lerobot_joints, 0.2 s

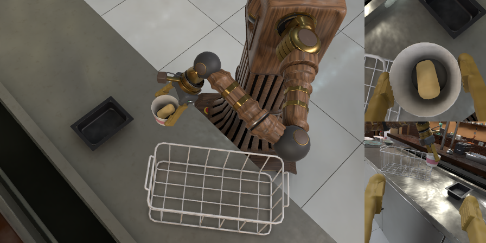R joints 141 57 29 129 41 -39 54, 359 -89 288, 2 100 -7, 100 -3 -8, 100. L joints 105 85 92 129 72 87 63, 427 408 215, 51 18 -84, 33 -94 1, 84. Torso joints 421. Camera 408 997 1291, -3 -45 -89, -100 -2 4
{"right_j1.pos": 140.6, "right_j2.pos": 57.2, "right_j3.pos": 29.1, "right_j4.pos": 129.3, "right_j5.pos": 41.4, "right_j6.pos": -39.1, "right_j7.pos": 54.2, "right_grip.pos": 100, "left_j1.pos": 105.0, "left_j2.pos": 85.2, "left_j3.pos": 92.4, "left_j4.pos": 129.3, "left_j5.pos": 72.2, "left_j6.pos": 86.7, "left_j7.pos": 62.5, "left_grip.pos": 84, "t1.pos": 420.7}

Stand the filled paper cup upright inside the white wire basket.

{"right_j1.pos": 140.7, "right_j2.pos": 57.2, "right_j3.pos": 29.1, "right_j4.pos": 129.4, "right_j5.pos": 41.4, "right_j6.pos": -39.1, "right_j7.pos": 54.2, "right_grip.pos": 100, "left_j1.pos": 107.6, "left_j2.pos": 92.0, "left_j3.pos": 93.4, "left_j4.pos": 126.3, "left_j5.pos": 73.4, "left_j6.pos": 88.4, "left_j7.pos": 56.1, "left_grip.pos": 83, "t1.pos": 420.7}
